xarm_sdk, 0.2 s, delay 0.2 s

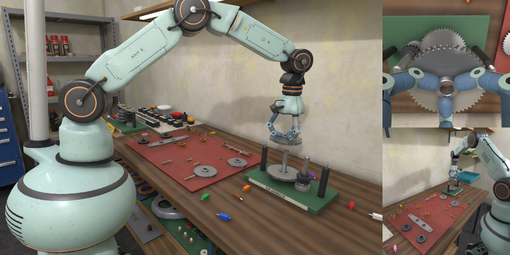R 419 -438 977, 0 0 -100, 71 71 0, 21, tips 0 -18 132, 16 10 132, -17 9 131. Base. Camera -362 -630 1246, 76 58 -30, 61 -79 1
arm.set_servo_cartesian([418.9, -438.0, 977.4, -180.0, 0.2, 135.0])
arm.set_gripper_position(127)
arm.move_thumb(0.0, -17.6, 131.7)
arm.move_index(15.9, 10.2, 131.6)
arm.move_middle(-17.0, 9.3, 131.4)
base.move(0.0, 0.0, 0.0)

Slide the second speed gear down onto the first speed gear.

arm.set_servo_cartesian([420.5, -446.6, 976.5, -179.9, 0.5, 135.0])
arm.set_gripper_position(38)
arm.move_thumb(0.0, 6.3, 111.5)
arm.move_index(-13.6, -8.6, 98.3)
arm.move_middle(14.6, -7.0, 97.3)
base.move(-0.1, -0.1, 0.0)
